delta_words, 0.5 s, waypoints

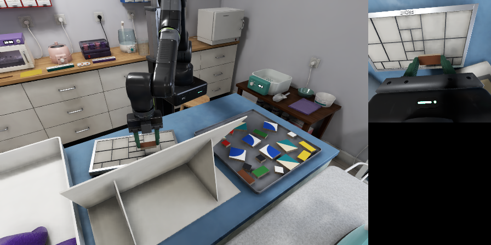R -127 477 537, 0 100 0, 97 0 25, 56. Base. Camera 541, 0 58 81, 100 -1 0

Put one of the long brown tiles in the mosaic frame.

R left 105 down 9 near 52 cw 1 close 10 B500500500
